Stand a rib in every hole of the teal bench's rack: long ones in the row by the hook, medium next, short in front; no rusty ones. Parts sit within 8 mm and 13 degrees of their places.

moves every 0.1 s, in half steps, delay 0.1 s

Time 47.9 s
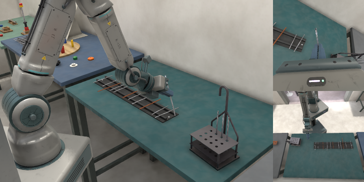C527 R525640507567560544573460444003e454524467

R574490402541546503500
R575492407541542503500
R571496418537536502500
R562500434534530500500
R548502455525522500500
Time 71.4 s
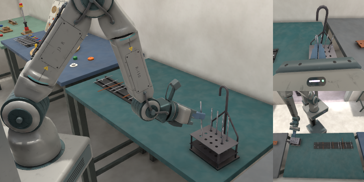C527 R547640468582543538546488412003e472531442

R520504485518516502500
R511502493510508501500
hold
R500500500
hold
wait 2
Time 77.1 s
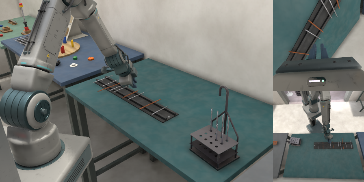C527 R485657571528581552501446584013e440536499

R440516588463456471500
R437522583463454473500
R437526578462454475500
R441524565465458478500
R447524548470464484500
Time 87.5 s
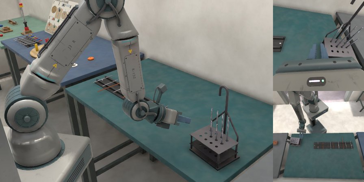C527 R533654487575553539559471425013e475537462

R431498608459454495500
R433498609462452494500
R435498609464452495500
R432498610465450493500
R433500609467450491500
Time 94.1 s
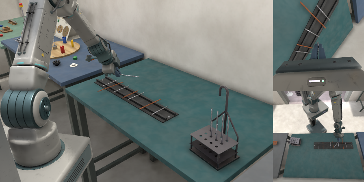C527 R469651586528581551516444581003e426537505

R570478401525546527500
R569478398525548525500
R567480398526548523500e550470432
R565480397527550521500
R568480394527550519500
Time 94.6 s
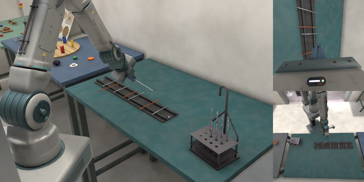C527 R488645558534575557561437547003e439527487

R568482396528550518500
R568482396530552518500
R568482396530552516500
R566484393531552514500
R566484393532552512500
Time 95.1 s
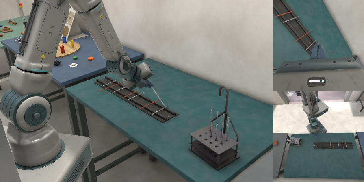C527 R507640529549566556582444494003e447522471

R566484393534552513500
R568486396536552512500
R568488396537552510500
R568488396537552508500
R570488397540550507500
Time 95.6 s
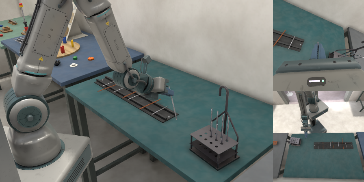C527 R525636501568556547571465439003e454522459

R567492404541546505500
R563496417537540504500
R552500439528530503500e533516471
R538502462520520502500
R525502481513512500500
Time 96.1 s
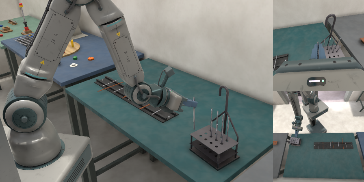C527 R542634477582546535541495409003e463525451

R511502493504506499500
hold
hold
R511500499500500500508
R521500499
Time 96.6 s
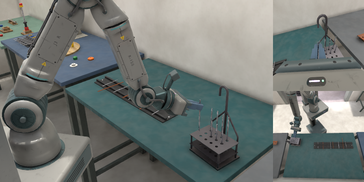C527 R545634475584544532536500407003e465526449

R526502498
R522502497
R515504499
R506508500
R502512501
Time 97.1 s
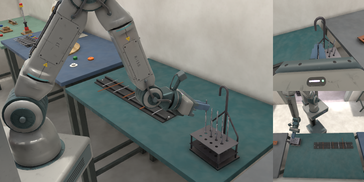C527 R551635474584544532536500407003e468528449

R500518500
R500532500
R500546500
R502554501
R500554500
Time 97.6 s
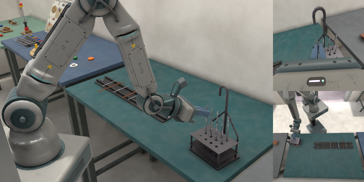C527 R551642474584544532536500407003e474533450

R498542499
R498528499
R500516500
hold
R500502500
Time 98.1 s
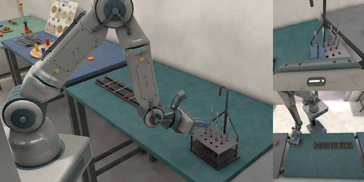C527 R551652474584544532536500407003e482541452

hold
hold
hold
R500500500500500500510
hold
hold
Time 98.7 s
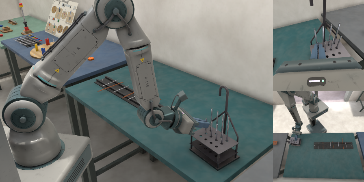C527 R551653474584544532536500407013e482541452

hold
R492496498
R479488493
R469484492503504505500
R461484496511512512500
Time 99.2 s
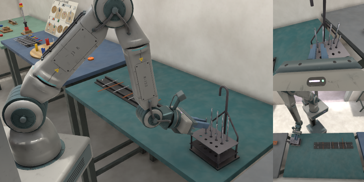C527 R549652473584544532536500407013e481540452

R460486508522522522500
R462490521531532533500
R462494532538538538500
R465498537540542538500
R468500540540542538500
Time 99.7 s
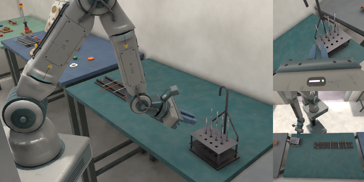C527 R539648477579557524510527404013e470531452

R467500542540540538500
R469502544540540538500
R471502545540540538500
R472504548540540538500
R472506548540540538500
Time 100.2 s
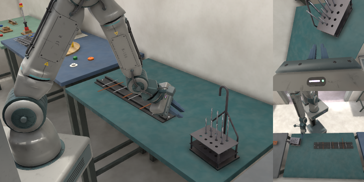C527 R530649488563574521460555427013e463525453

R472508548538542540500
R472508548536542539500
R471510551534544538500
R472512552531546540500
R471514556529548539500
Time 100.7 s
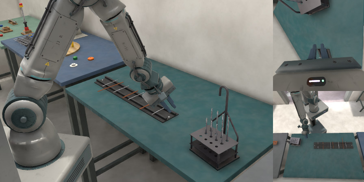C527 R522651501543586527418550472013e463525454

R471516558526550538500
R470518560520554534500
R469520562517556531500
R467526563514560528500
R469530562513562523500
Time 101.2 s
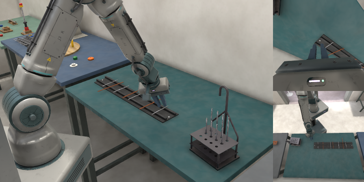C527 R514656517527591530405520526013e458528473

R471532558511560516500
R474534548509554511500
R479530537506542508500
R486524523504530506500
R492514512503518503500
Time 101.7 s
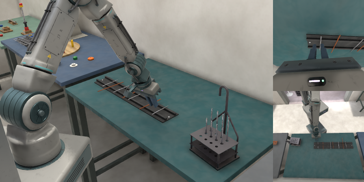C527 R507664531527593525430502571013e449536494

hold
hold
hold
hold
R502518501
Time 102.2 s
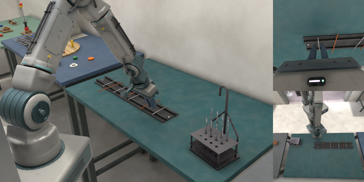C527 R506666533528593524436500576013e448537496

R503536503
R504542501
R502536501
R503526499e559518469
R502516501e530514487
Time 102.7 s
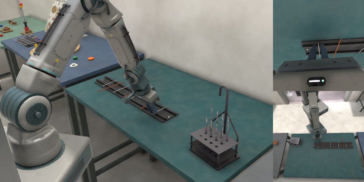C527 R506674533528593524435500576013e462541490

R497510503500500500500e515508492
hold
hold
hold
R500500500500500500487
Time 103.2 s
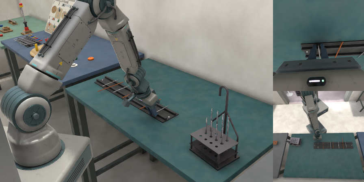C527 R506677533528593524435500576013e466543488

hold
hold
hold
R500492500
R500480500
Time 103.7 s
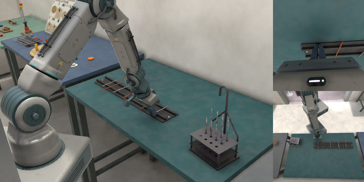C527 R506677533528593524435500576003e466543488

R497464497
R490448492
R487450494
R493474496
hold
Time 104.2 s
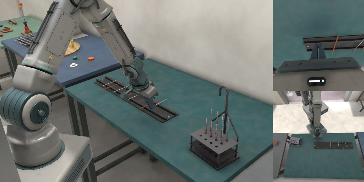C527 R504667532528593524435500576003e449537495

hold
hold
R505492491499490497500
R513482481496480492500
R520472464491466489500
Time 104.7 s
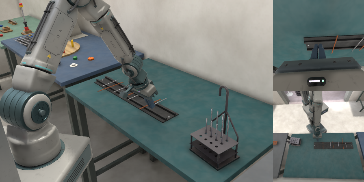C527 R505666531528593524433501574003e448536494

R524466451486454485500
R528462440483446480500
R533460431482440477500
R534462427479440474500
R533466431476440471500
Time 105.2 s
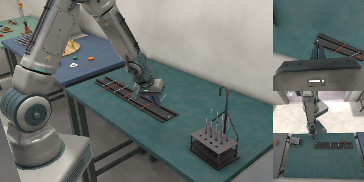C527 R512656518532591526410521538003e454528476

R533468431473444468500
R533472431471446467500
R533474433469448467500
R534474433465452465500
R535476431461454464500
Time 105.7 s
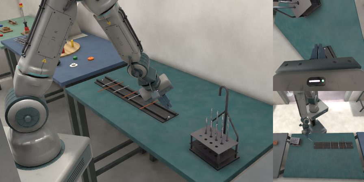C527 R521648499546586524416550479003e456523458

R534476433460456462500
R534480435459456464500
R534480433457458463500
R536482436457460463500
R536484436457460463500
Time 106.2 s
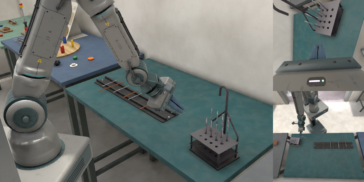C527 R531642481565574517456556430003e454521453

R538486437460458462500
R539486439460458462500
R541490444461458460500
R542492449462458460500
R540498456466462464500
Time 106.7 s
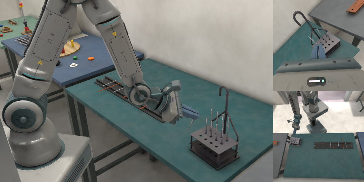C527 R541638464582554522506529405003e462524448

R533500464471470467500
R526502479480478477500
R518502489486486485500
R510500495492494491500
hold
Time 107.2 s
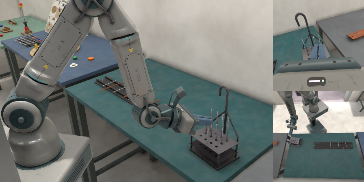C527 R550638456586538533535501406003e473532444

hold
R511502497502500501508
R524502497
R528502497500500500500
R524502497
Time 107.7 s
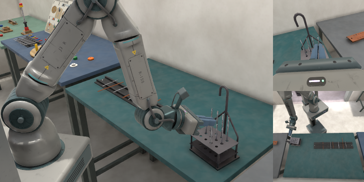C527 R553638456587537534536500407003e474533444

R516504497
R507508498
R502512501
R500518500
R500532500
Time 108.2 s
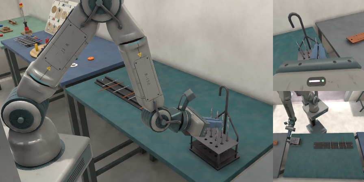C527 R556640455587537533536500407003e477535444

R500546500
R500552500
R500552500
R500542500
R500528500
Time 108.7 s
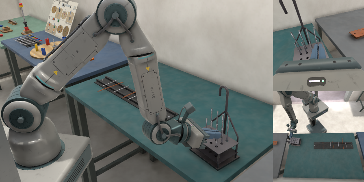C527 R556651455587537534536500407003e486544445

R500516500
R499508502
hold
hold
R498500499
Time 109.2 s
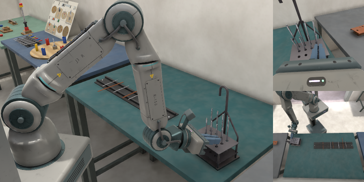C527 R556656455587537533536500407003e489548445

hold
R500500500500500500510
hold
R500500500
hold
R498498499
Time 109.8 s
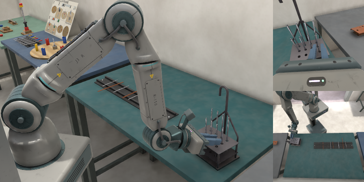C527 R556656455587537534536500407013e489548445

R485494493
R469488492498498499500
R454484506488490498500
R446482529476480496500
R445486560463468492500
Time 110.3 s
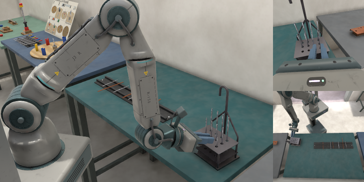C527 R549653456585538536541494409013e486545445

R449490586453460489500
R452494600449454488500e462472559
R456498603449452488500
R458500602450452486500
R458500602453452483500
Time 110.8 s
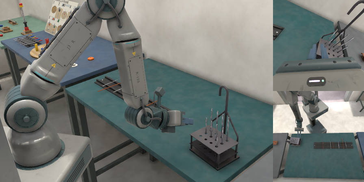C527 R535651480573549549569454444013e477538459

R458500602455450483500
R461502601456450481500
R461504601454450481500
R459504600454450479500
R458504598456450479500
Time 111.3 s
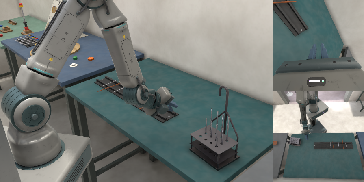C527 R524652508557560556570429505013e464534476

R456506595456450479500
R456508595457450477500
R452510594457450477500
R452512589457450477500
R451512587457448477500
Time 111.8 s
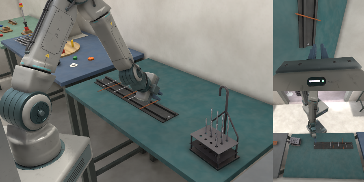C527 R512654533544573553538432562013e449533490

R449512584457448477500
R448514582456450479500
R444518576456448479500
R441520571456446481500
R437524564457446484500
